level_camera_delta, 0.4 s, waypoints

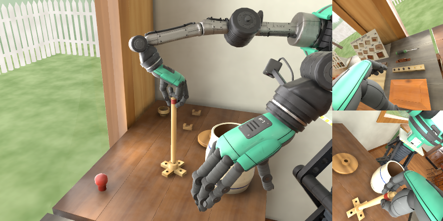R 22 383 880, 1 100 1, 100 -1 -7, 9, tips 16 35 124, 24 58 124, 5 59 125, -10 40 63, -21 39 56. L 107 313 371, 0 100 0, 98 0 18, 96, tips 15 12 123, 21 -106 124, 4 -106 125, -13 -107 122, -28 -104 102. Base. Camera 652, 0 42 91, 100 1 0

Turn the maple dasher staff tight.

R502503499500558501491t501522492i499491497m500488495r500500496l500501497 L500500500 B500500500
